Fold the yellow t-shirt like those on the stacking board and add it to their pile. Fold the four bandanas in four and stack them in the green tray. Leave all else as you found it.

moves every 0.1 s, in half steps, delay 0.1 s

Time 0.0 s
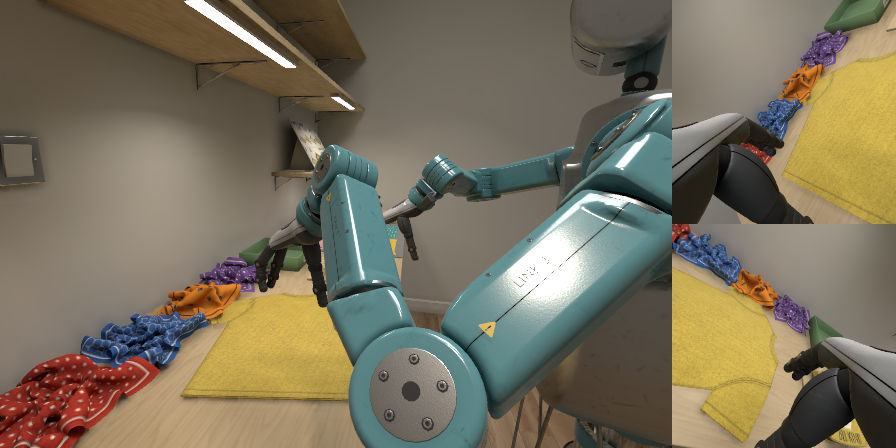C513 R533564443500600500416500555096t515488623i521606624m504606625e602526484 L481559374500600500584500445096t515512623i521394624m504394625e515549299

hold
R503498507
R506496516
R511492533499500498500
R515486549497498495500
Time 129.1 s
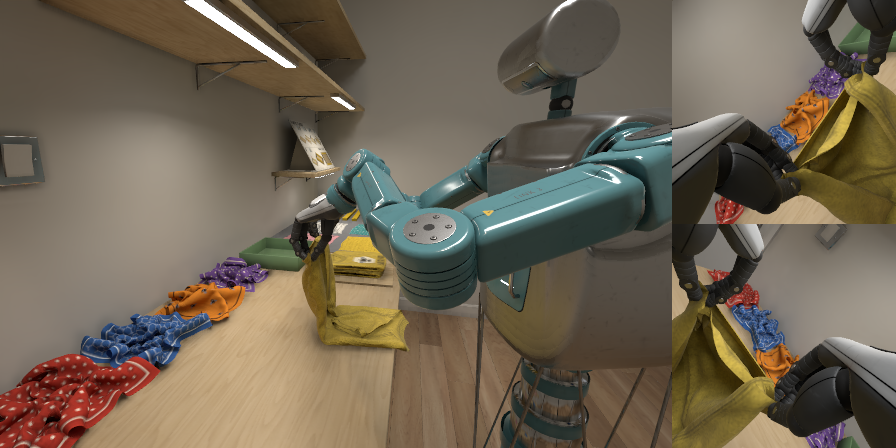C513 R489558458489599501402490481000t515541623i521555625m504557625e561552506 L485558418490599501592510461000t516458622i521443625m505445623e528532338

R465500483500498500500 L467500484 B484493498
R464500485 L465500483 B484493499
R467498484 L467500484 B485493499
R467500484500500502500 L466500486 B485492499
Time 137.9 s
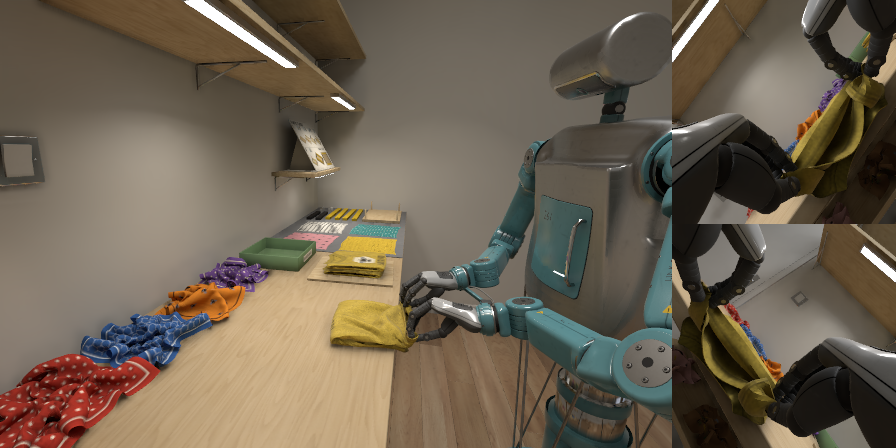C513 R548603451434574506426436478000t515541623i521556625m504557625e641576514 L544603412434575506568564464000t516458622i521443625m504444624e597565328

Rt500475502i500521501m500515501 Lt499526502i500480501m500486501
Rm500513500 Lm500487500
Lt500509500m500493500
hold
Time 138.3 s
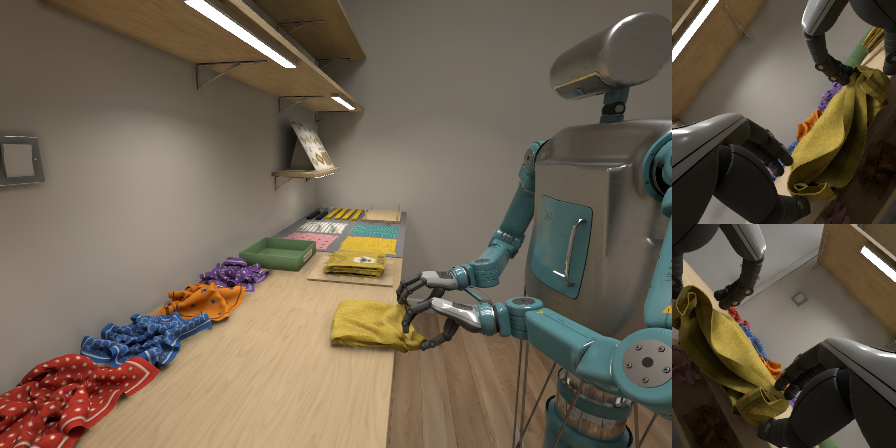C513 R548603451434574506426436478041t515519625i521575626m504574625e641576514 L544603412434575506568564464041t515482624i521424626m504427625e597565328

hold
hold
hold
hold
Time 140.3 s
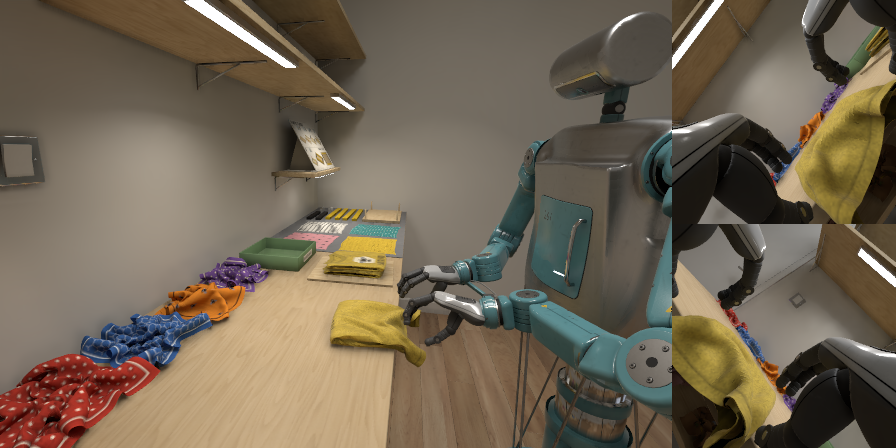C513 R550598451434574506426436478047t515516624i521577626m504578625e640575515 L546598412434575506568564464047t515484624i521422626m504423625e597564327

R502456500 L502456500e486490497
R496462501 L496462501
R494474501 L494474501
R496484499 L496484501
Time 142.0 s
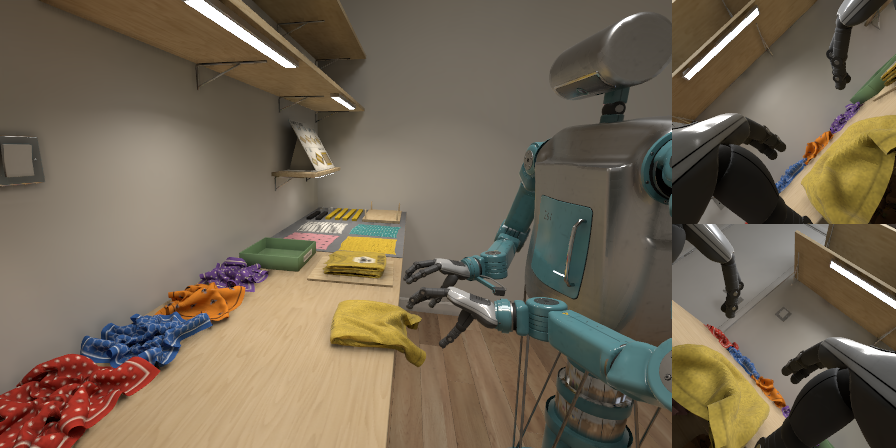C513 R556593451428569491433428483091t515493625i521600626m504600625e648572520 L550594411431569522562572470091t515507624i521401625m504400625e601562321

R512538503484492508500 L510536494519510507500
R506540501487494509500 L510540494515508508500
R504544501491496512500 L508544494510504509500e505512512
R502546500497498514500 L507546497505502512500e503516521
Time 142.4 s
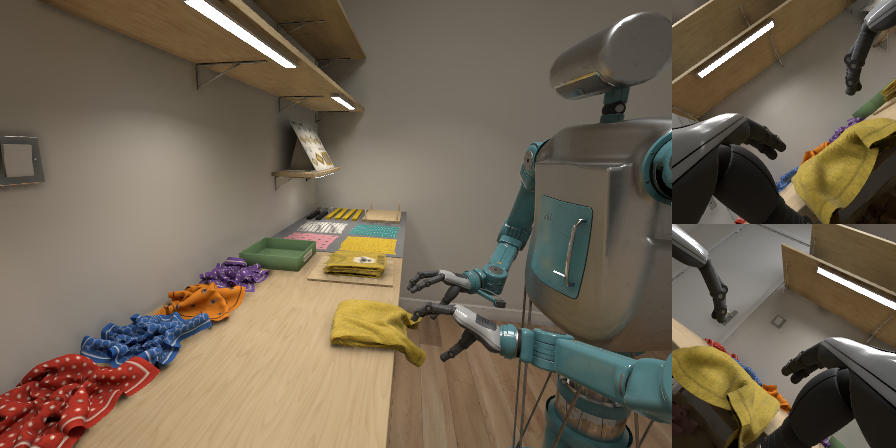C513 R558602452423561480440421488092t515493625i521600626m504600625e651571521 L552602410429561536556580476092t515507624i521400625m504400625e604563320

R500546500499498514500 L504546499503500513500e504520526
R499544498501500515500 L504546499501500515500
R497540497503500515500 L500540500501500515500
R481524493502500511500 L484524508502500511500
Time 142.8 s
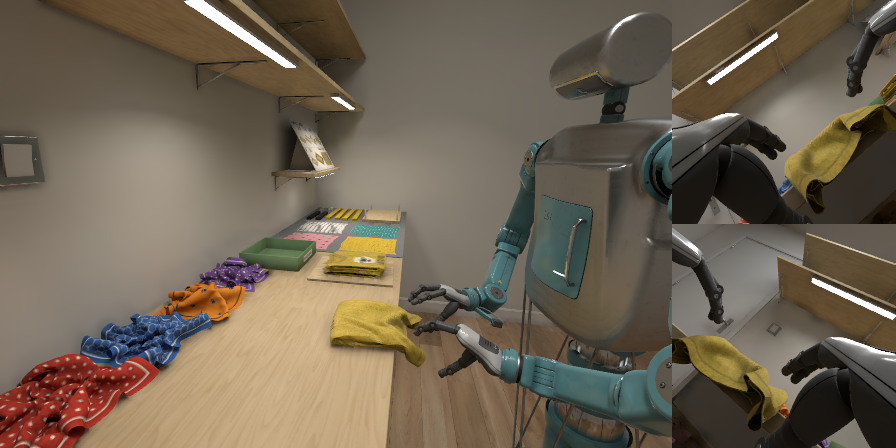C513 R558611451418552479449415488092t515493625i521600626m504600625e648573518 L553611410423552537547585478092t515507624i521400625m504400625e605567325

R465510492 L467510517
R455502489 L458504521
R453502489 L459502519
R459502490 L463500518
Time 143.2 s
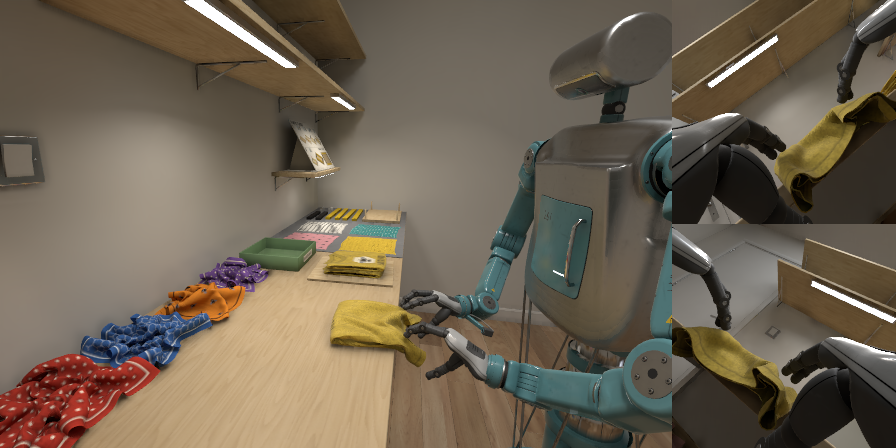C513 R551614450416550479452413488092t515493625i521600626m504600625e642576514 L546614413421549538544587479092t515507624i521400625m504400625e603570331

R467500492 L468500515
R477500494 L477500511
R485500494 L484500506
R492500498
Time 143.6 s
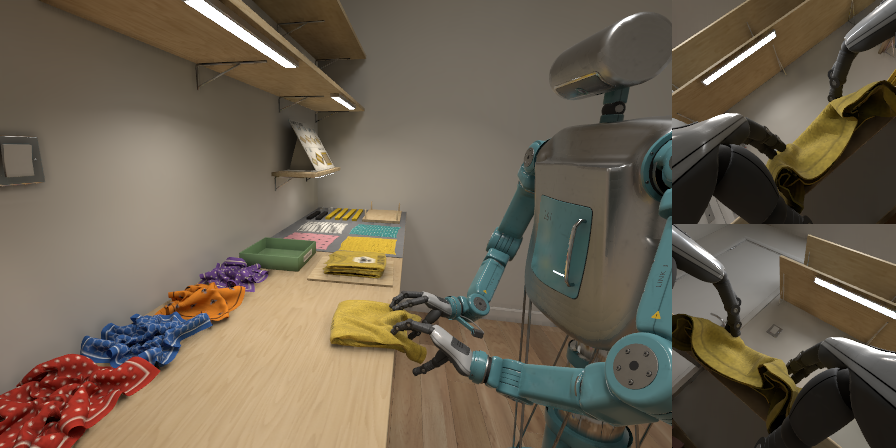C513 R545614448416550479452413488092t515493625i521600626m504600625e637577511 L540614416422549538545587479092t515507624i521400625m504400625e600570334

L498500501
hold
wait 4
R502498500m500499500 L502498499t500498500i500501500m500501500
R504496501t500504500i500497500m500495500 L504498499t500497501
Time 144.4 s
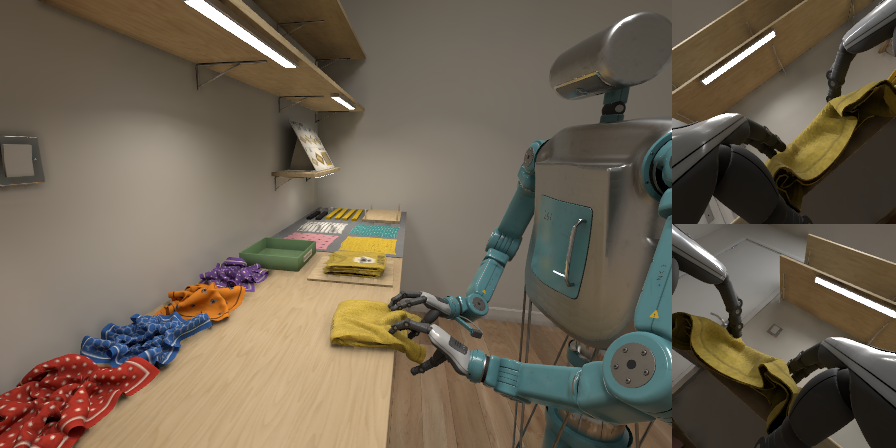C513 R544614448416550479452413488092t515493625i521600626m504600625e637577510 L539614416422549537545587479092t515507624i521400625m504400625e600570335

R504496501 L505498497t500492501i500505501m500503500
R504498501t500506500i500495500m500495500 L505498497t500495500i500504500m500505500
R504498501m500495500 L504496499i500504500m500505500
R506498501t500503500i500495500m500495500 L504496499t500498499i500505499m500505500
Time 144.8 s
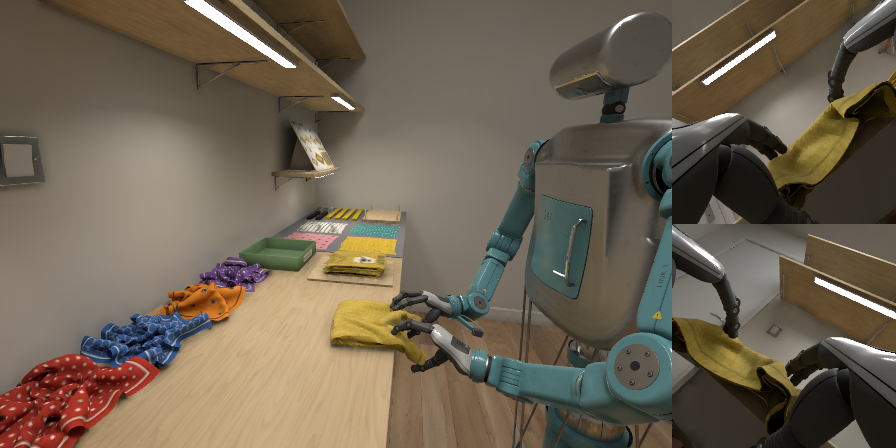C513 R545613448416550479452413488081t515499625i521595626m504594625e637577511 L540613416422550537545587479081t515500625i521405626m504404625e600570334

R506498501t500503500i500498500m500495500 L504496499t500497500m500505500
R504496499t500506500i500496500m500495500 L505498497t500496500i500504500m500505500
R504496499t500508500i500492500m500495500 L506498499t500495500i500506500m500505500
R504498501t500505500i500491500m500495500 L506498499t500493500m500505500
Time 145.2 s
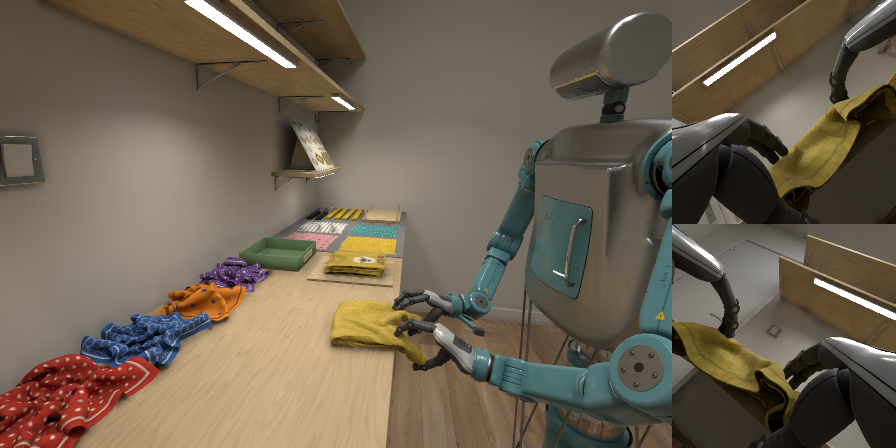C513 R546612448416550479452413488071t515504625i521591626m504588625e638576511 L541613415422550537545587479072t515497625i521410625m504410625e601570333

R506498501i500492500m500495500 L504496499t500496500i500505500m500505500
Rt500505500i500498500m500495500 L504496499t500494500i500505500m500505500
R504496501t500508500i500497500m500495500 L504498499i500505500m500505500
R504496501t500510500i500496500m500495500 L505498497t500494500i500505500m500507500
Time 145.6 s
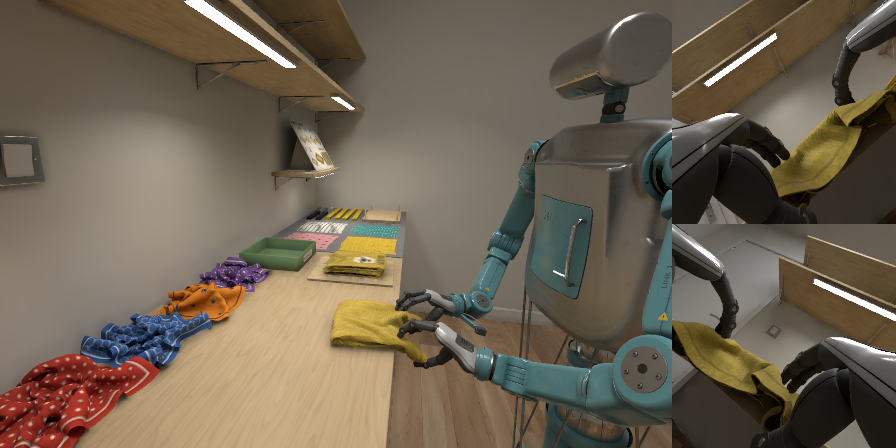C513 R547612448416550479452413488058t515509625i521582626m504582625e639576512 L543612415422549537545587479059t515490624i521417625m504416625e601569332

R506496501t500503500m500495500 L505498497i500505500m500505500
Rt500503500i500495500m500495500 L506498499t500494500i500505500m500505500
R504498501t500504500i500493500m500495500 L506498499t500496500i500505500m500505500
R506498501t500507500i500493500m500495500 L505496497t500494500i500505500m500505500
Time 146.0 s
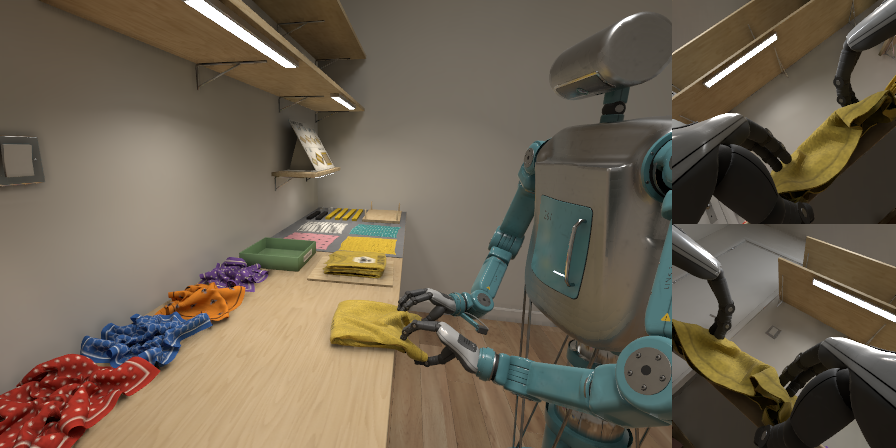C513 R548611448416550479452413488046t515516625i521577626m504576625e640576513 L544611415422549537545587479047t515485624i521423625m505422625e602569332

R506496501t500505500i500493500m500495500 L505496497t500496500i500505500m500505500
R504496501t500505500i500493500m500495500 L504498499t500494500i500505500m500505500
R504498501t500505500m500495500 L504498499i500505500m500505500
R504498501t500506500i500493500m500495500 L504496499t500494500i500505500m500505500
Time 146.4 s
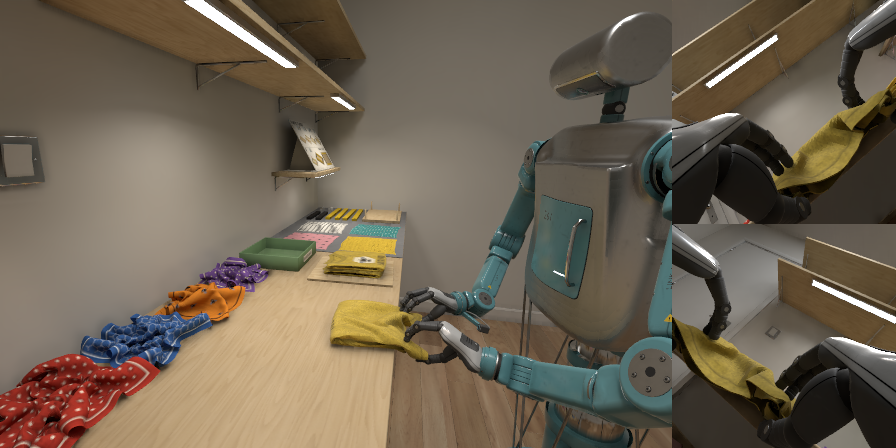C513 R549611449416550479452413488032t515522625i521568626m505570626e641576513 L545611414422550537545587479036t515479625i521429625m505428625e602569331

R506498501t500506500m500495500 L506496499i500505500m500505500
R506496501t500506499i500494499m500495499 L506498499t500495500i500505500m500505500
R508494502t500506499i500492499m500494499 L509496498t500495500i500505500m500505500
R510494502t500505500m500495500 L509494496t500495500i500505500m500505500
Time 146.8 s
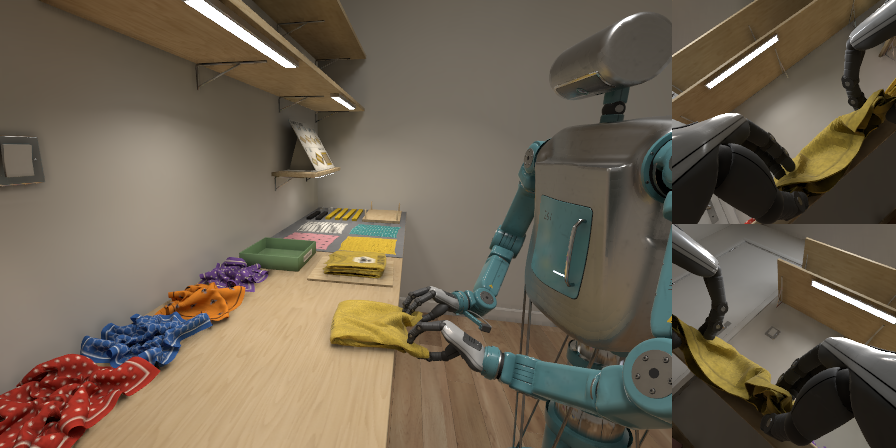C513 R550610449416550479452413488019t515529625i521562626m505564625e642576514 L546610414422550537545587479024t515474625i521435625m505434625e603569330

R508496502i500494500m500496500 L507494496t500495500i500505500m500505500
Rt500504500i500495500m500496500 Lt500495500i500505500m500505500
Rt500505500i500495500m500495500 Lt500495500i500505500m500505500
Rt500506499i500494499 Lt500495500i500505500m499505500
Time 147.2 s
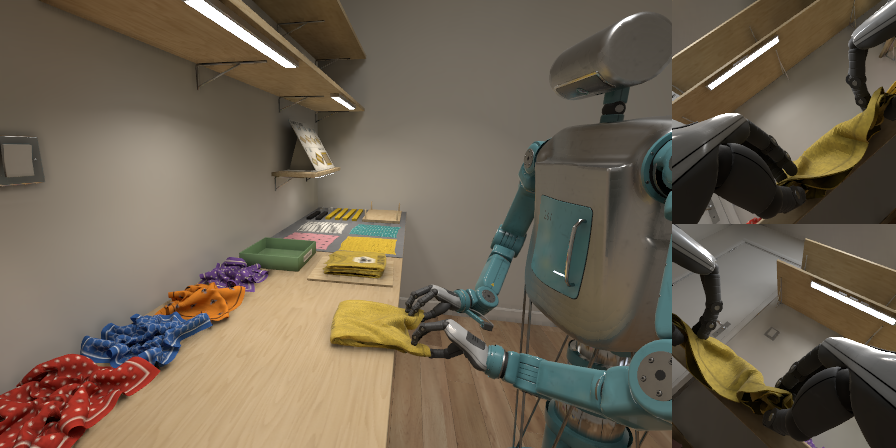C513 R551609449416550479452413488008t515533625i521555626m505559625e643575515 L547609414422550537545587479012t516468625i521441626m505440625e603569329

Rt500505500i500494499m500495500 Lt500495500i500506500m499505500
Rt500506500i500494499m500495500 Lt500495500i500506500m500505500
Rm500495500 Lt499494500i500506500m500506500
Rt500503499m500494499 Lt499494500i500507499m500506500
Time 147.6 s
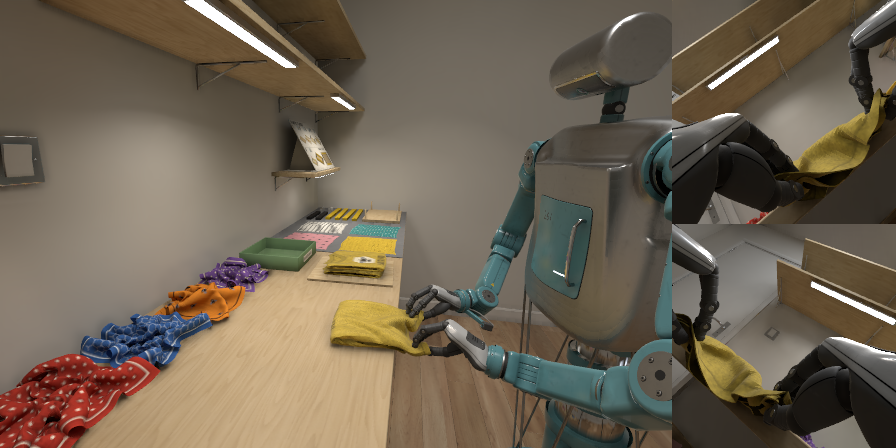C513 R551609449416550479452413488002t515536626i522552626m505554626e643575515 L547609414422549537545587479003t516464625i521446626m504446626e603569329

Ri499497499m500494499 Lt500491499i500507498m500507499
Rt500510497i499495498m500498498 Lt500491497m500503498
Rt501517496i499492497m500497498 Lt501484495i499510497m501505497
R500498500t501522493i498488495m500496497 L500498500t502478492i498513495m501507496e492496500
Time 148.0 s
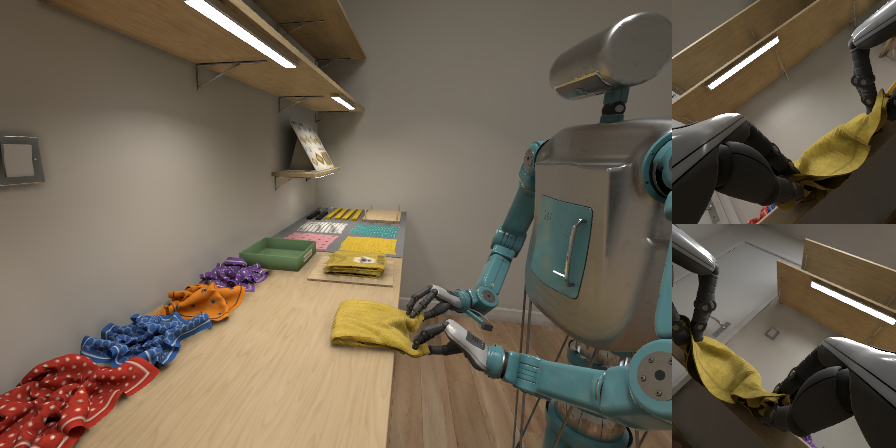C513 R551609449416550479452413488002t515534626i521549625m504552626e643575515 L547609414422549537545587479000t515464626i522449626m503448626e603569329

R498492500499500498500t502524492i498488495m500494497 L500492500499500498500t502477492i498514495
R498486501499500494500 L498484500499500494500
R498476501500500492500t502523492 L498476501500500492500
R496468501500500490500 L496468501498500489500
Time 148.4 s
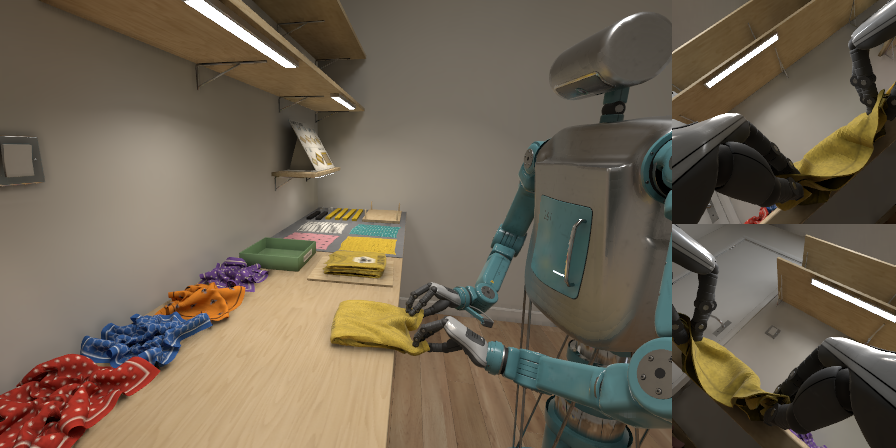C513 R551607449417552479449415488001t515535626i520550625m504552626e643575515 L547607414423552537547586478000t515463626i521449626m504449626e602568328

R494464501498500489500 L494466501499502487500
R496468501498498489500 L494466501498502489500
R498474500498498491500 L496474499500500492500
R498482500499500496500 L498482500499500494500
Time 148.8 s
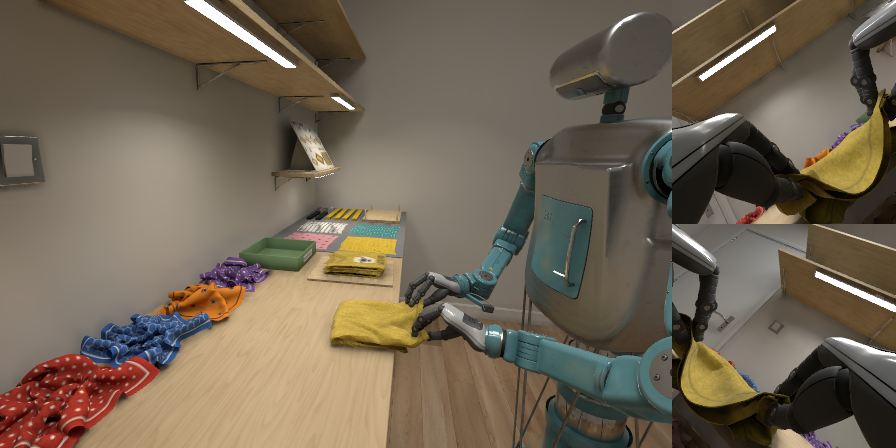C513 R550601449422558478443419488001t515535626i520550625m504552626e646574517 L546600414428558537553581477000t515463626i521449626m504449626e601564324

hold
hold
R500500500
hold
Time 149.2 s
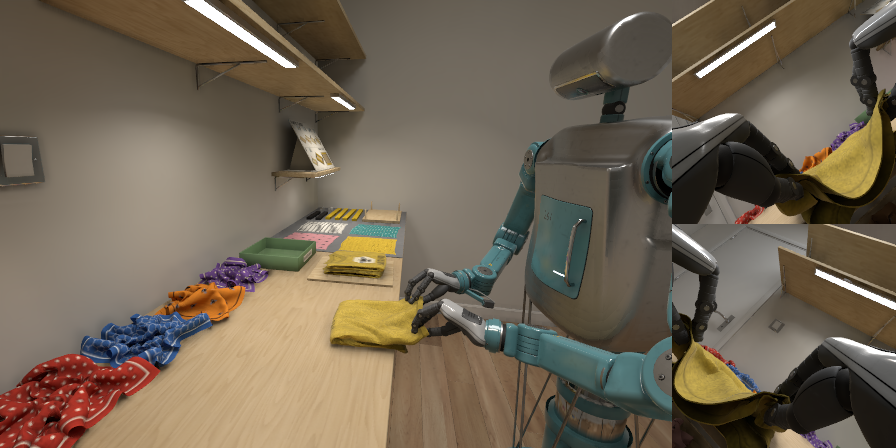C513 R550599449422559478442419489001t515535626i520550625m504552626e646574518 L546599414429560537555580477000t515463626i521449626m504449626e601563322

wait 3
R500498500 L500498500
R496492501501500496500 L496492499500500498500
R491484504499500494500 L492482498499498496500
R485470505498500491500 L484470498498498491500
R478458507498500489500 L478460499499500487500
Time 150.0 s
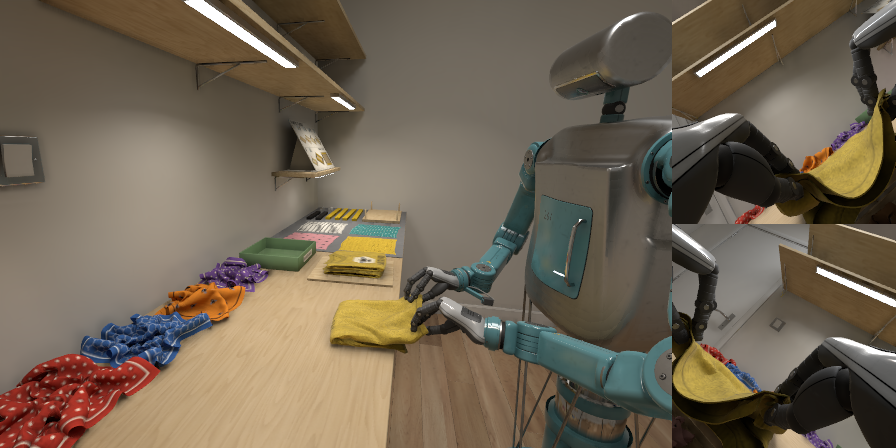C513 R549597450424561478440421489001t515535626i520550625m504552626e646573518 L545597413429561537556579477000t515463626i521449626m504449626e600563322

R470446507499500485500 L470448497499500485500e471468483
R463440508498500481500 L464442498498500483500
R459440507499500479500 L457440498498500481500
R457442508499500479500 L455440500498500481500
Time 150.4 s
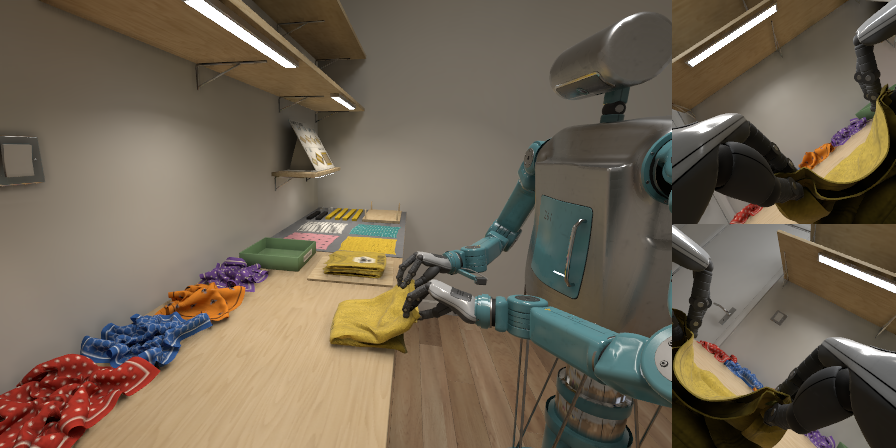C513 R543587451430568477432427490001t515535626i520550625m504552626e639571522 L539588413436568536564573477000t515463626i521449626m504449626e595557319

R453444507497500479500 L453442499498500481500
R449446508497500479500e417460519 L451446501499500479500
R449448506498498481500e420456516 L448448502499500479500
R447450506498498481500 L448450504498500481500
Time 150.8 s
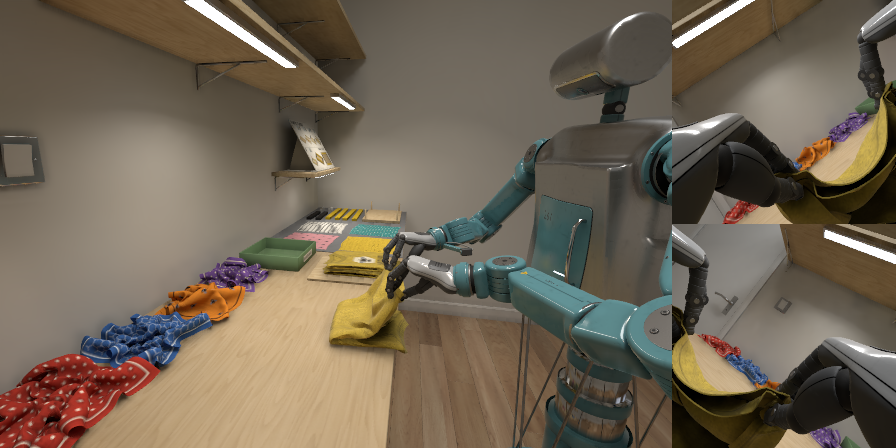C513 R534576453441577476422438491001t515535626i520550625m504552626e623564526 L530576413446577535574563476000t515463626i521449626m504449626e587549318

R445452505498500481500 L447452506498500481500e454448512
R443452505498500481500 L443452507498500481500e454446514
R441458507498500481500 L439458506498500481500e457448517
R437464506498500481500 L437464506498500481500
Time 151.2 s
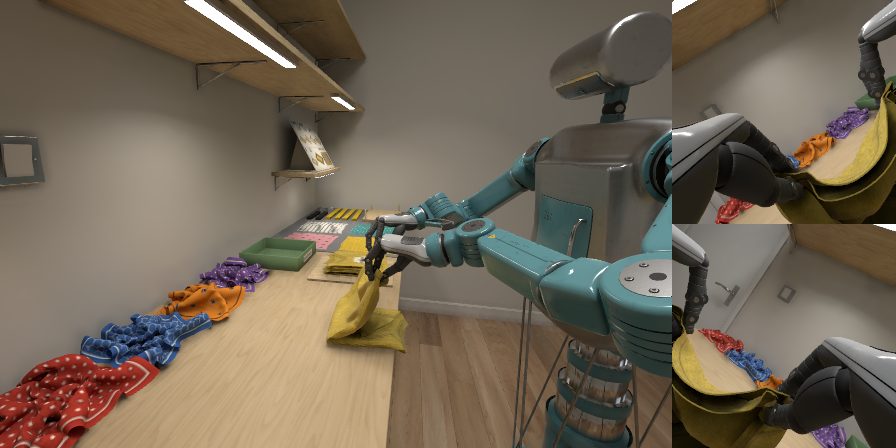C513 R524567454450583475416447491001t515535626i520550625m504552626e608555527 L521567414456583534581553475000t515463626i521449626m504449626e578538320

R433472507496500483500 L435472507498500481500
R431482506496500483500 L430482508498500483500
R428492508497500485500 L428492508497500485500
R428500508498500489500 L428500508498500489500
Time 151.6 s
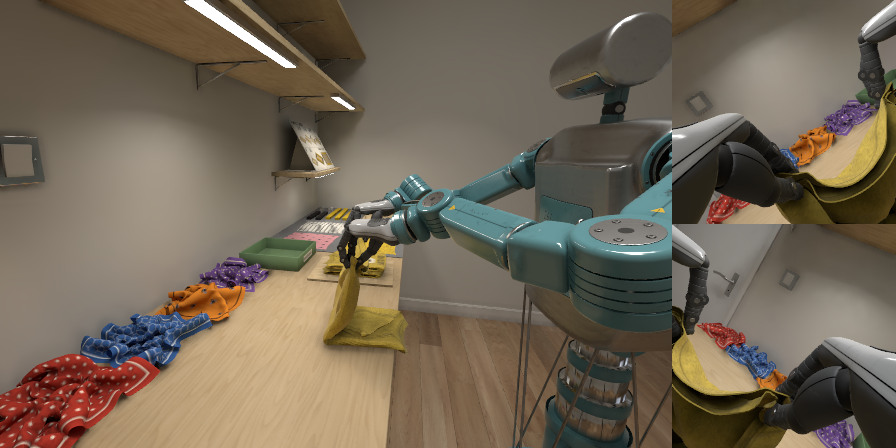C513 R510560455464589473409460492000t515535626i520550625m504552625e596547523 L506560415469589533588540474000t515463626i521449626m504449626e570530325

R428504508500500492500 L429504506500500492500e474478539
R428506508500502492500 L429506506500500492500
R428508508500502492500 L428506508500498492500
R431512506500500492500 L430512508498498489500
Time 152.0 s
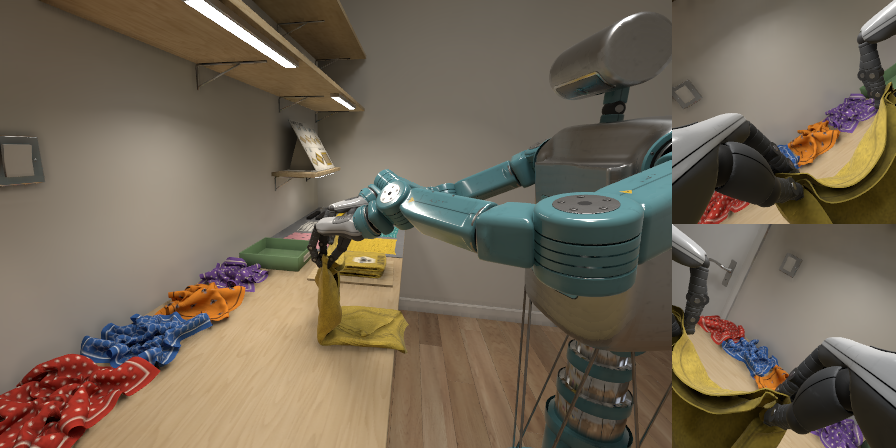C513 R495561457471592473406467492000t515535626i520550625m504551625e587542517 L491561417476592532591533474000t515463626i521449626m504449626e565525333

R433518507499500494500 L433520507
R437526508499500496500 L435526505500500498500
R443540507 L444542503500500500500
R451550507 L452550503
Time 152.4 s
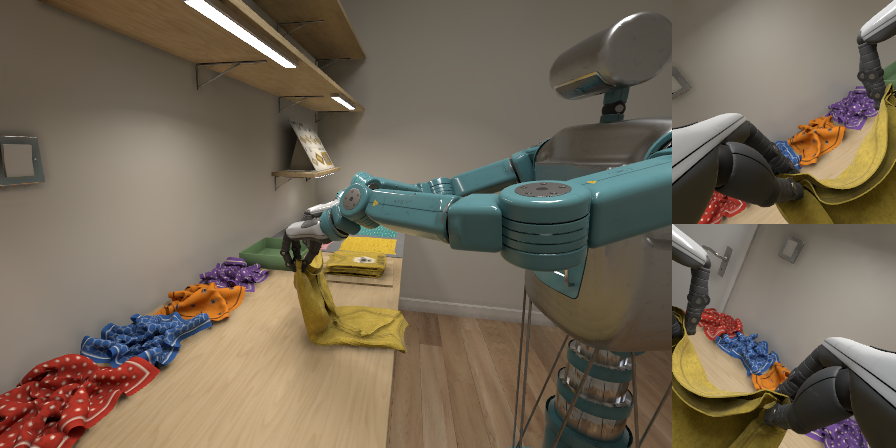C513 R481564458476593472404472492000t515535626i520550625m504551625e580536507 L477564418480593532592528474000t515463626i521449626m504449626e560523345

R462550505 L462550503
R470544503 L469542503
R481534502 L479532501
R487524501 L488524499
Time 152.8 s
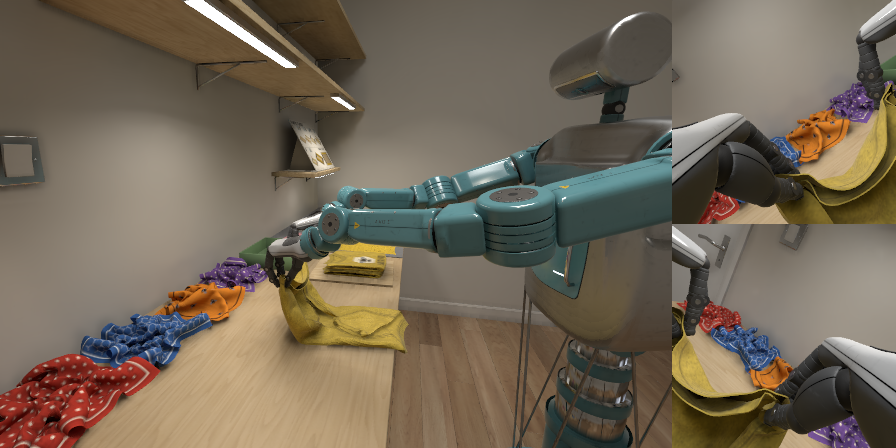C513 R472574459476593472404473492000t515535626i520550625m504551625e576535497 L468574419481593532592528474000t515463626i521449626m504449626e559527357

R493512503 L494512501
L496504499
hold
L500500500
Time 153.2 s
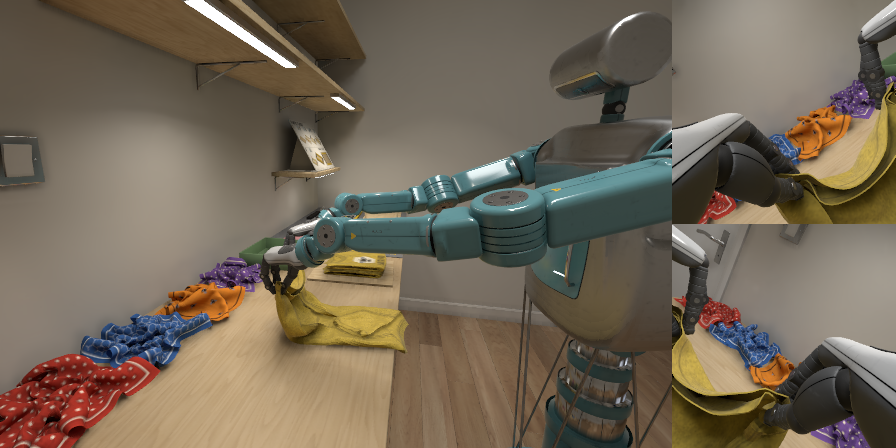C513 R470577459475593472404472492000t515535626i520550625m504551625e575534493 L467577419480593532592529474000t515463626i521449626m504449626e559528360

hold
hold
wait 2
R504494499 L504494499
R509488498 L509488498
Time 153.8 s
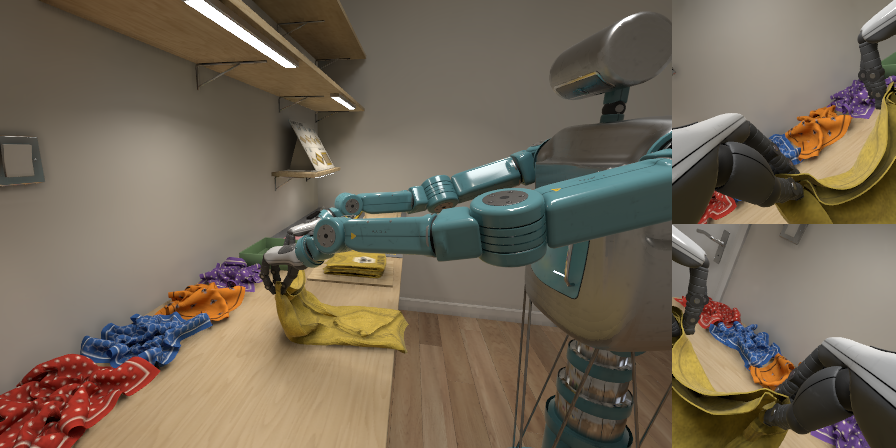C513 R471577459475593472404472492000t515535626i520550625m504551625e575534493 L467577419480593531592529474000t515463626i521449626m504449626e559528360

R515480499 L515480499e499486471
R521476499 L519476498e498482465
R530470497e514506546 L530470497500500498500
R538470497500500500500 L536468496
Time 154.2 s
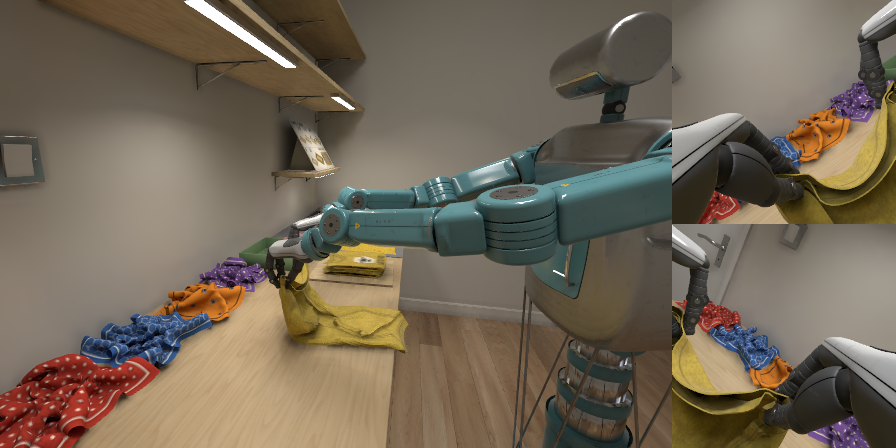C513 R474573458475593472404472492000t515535626i520550625m504551625e577536498 L470573419480593531592529474000t515463626i521449626m504449626e559526355

R544476496 L544474496
R548486495501500502500 L548486497500502500500
R551492494 L550494496500502502500
R551494494500500502500 L553496494501500502500
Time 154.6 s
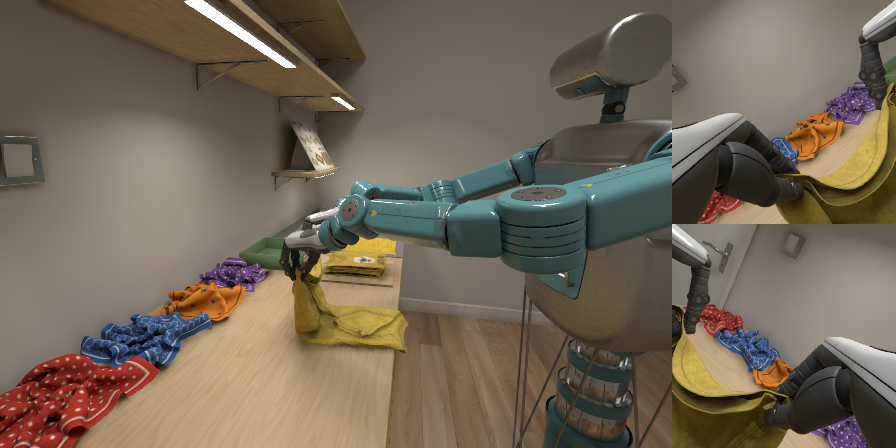C513 R483569458474593473405471492000t515535626i520550625m504551625e581539508 L479569418480593531592529474000t515463626i521449626m504449626e561525344

R550498496499500504500 L553498494501500502500
R552500496 L553500494501500502500
R553500494501500502500 L552498496501500504500
R553500494501500504500 L552500496
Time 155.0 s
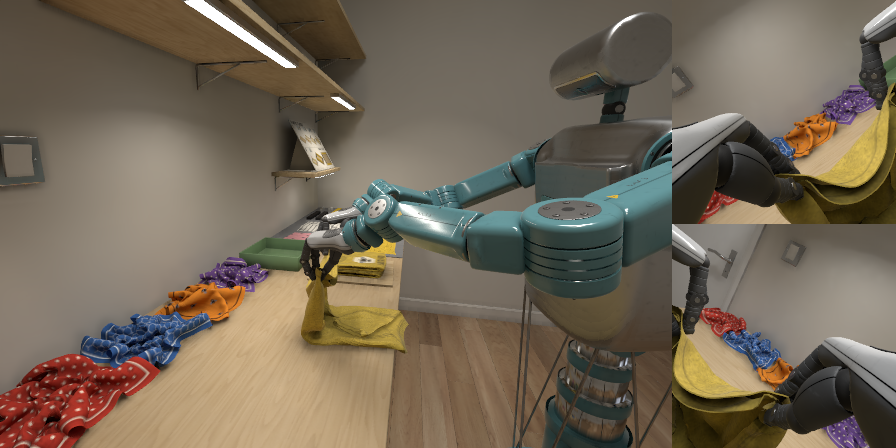C513 R494568457472592473405469492000t515535626i520550625m504551625e587544515 L490568417478592532591531474000t515463626i521449626m504449626e564528336

R551502494501500506500 L550504496499502504500e518508469
R550508496501500506500 L550508496501502506500e519512472
R548516495501500506500 L550516496500500508500e523522475
R548522495500498508500 L548522495500500508500e524528477
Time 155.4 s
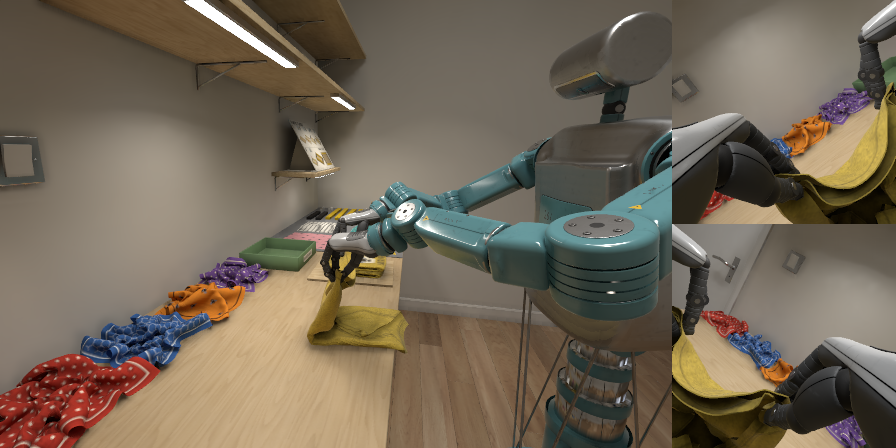C513 R505569456467591474407464493000t515535626i520550625m504551625e594548520 L501569416474591533590535474000t515463626i521449626m504449626e568530329

R545528494500498508500 L544528496500500508500e523530481
R542532496502500509500e536524513 L542532496502500509500
R540534495502500509500 L542534496502500509500
R540534495500500508500 L540536495500500508500
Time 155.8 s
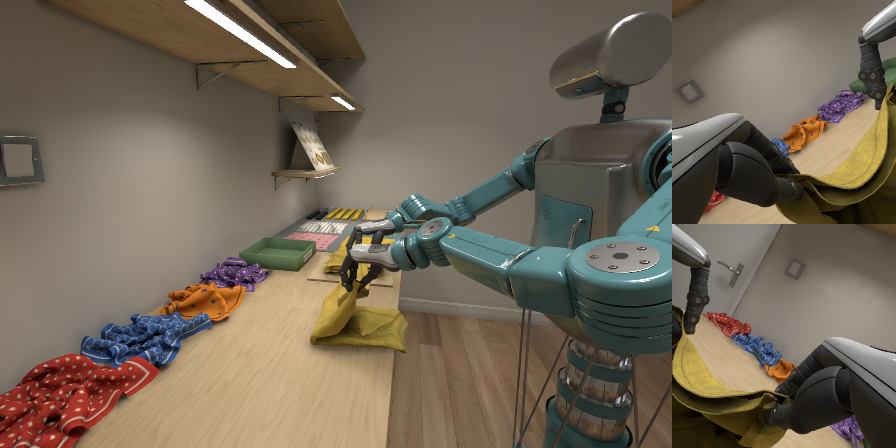C513 R514575455462589474409458492000t515535626i520550625m504551625e602554523 L510575415468589533587541474000t515463626i521449626m504449626e573537325

R540536495500500508500 L538538497500500508500
R538538497502500511500 L538538497502500511500
R536540496502500511500 L536540496502500511500
R534542496502500511500 L535540498502500511500
